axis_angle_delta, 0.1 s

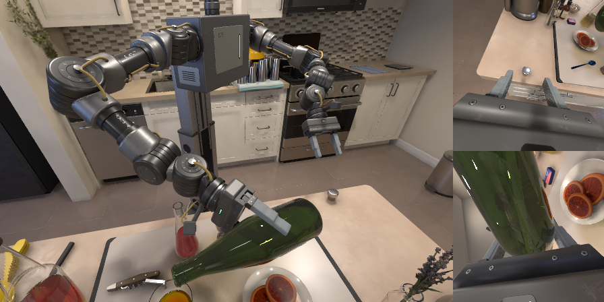R 606 -581 182, 95 0 -32, -32 -3 -95, 81. L 623 -156 139, 53 -56 -64, -73 -69 0, 62. Camera 677 -819 535, -49 68 -55, 83 56 -3

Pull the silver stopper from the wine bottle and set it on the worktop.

right position: 0.5 -0.4 0.0; rotation: 0.73 0.17 -0.66 4.5; gripper: 7.1
left position: -0.9 0.9 1.9; rotation: -0.04 0.68 -0.73 0.1
